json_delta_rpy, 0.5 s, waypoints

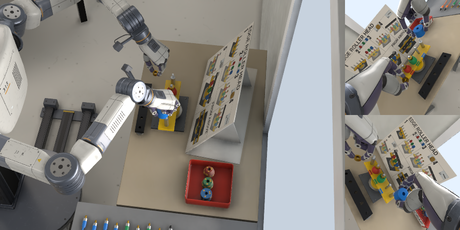R 615 24 159, -1 0 -100, 88 48 -1, 31, tips 14 23 124, 23 68 126, 6 70 125, -10 42 56, -22 42 51. L 566 199 138, 0 0 -100, -90 43 0, 6, tips 15 -31 124, 16 -59 126, 7 -45 63, -10 -43 56, -22 -42 51. Base. Camera 798 -1005 1768, -8 53 -84, 99 13 -1

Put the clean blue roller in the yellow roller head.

{"right": {"position": {"x": 10.3, "y": 46.4, "z": -21.2}, "rotation": {"roll": 0.1, "pitch": -0.3, "yaw": 0.0}, "grip": 0.17, "thumb": {"thumb_x": 1.3, "thumb_y": 11.9, "thumb_z": -1.8}, "index": {"index_x": -0.8, "index_y": -5.7, "index_z": -1.2}, "middle": {"middle_x": 0.4, "middle_y": -5.1, "middle_z": -0.9}, "ring": {"ring_x": -0.1, "ring_y": 0.2, "ring_z": -0.1}, "little": {"little_x": 0.4, "little_y": 0.0, "little_z": -0.1}}, "left": {"position": {"x": -0.1, "y": 0.2, "z": 0.0}, "rotation": {"roll": -0.1, "pitch": 0.0, "yaw": 0.0}, "grip": 0.00, "thumb": {"thumb_x": 0.8, "thumb_y": -8.3, "thumb_z": -1.7}, "index": {"index_x": 1.0, "index_y": 8.4, "index_z": -2.8}, "middle": {"middle_x": 0.0, "middle_y": 0.0, "middle_z": -0.1}, "ring": {"ring_x": -0.2, "ring_y": -0.3, "ring_z": -0.4}, "little": {"little_x": 0.7, "little_y": 0.9, "little_z": 0.9}}}
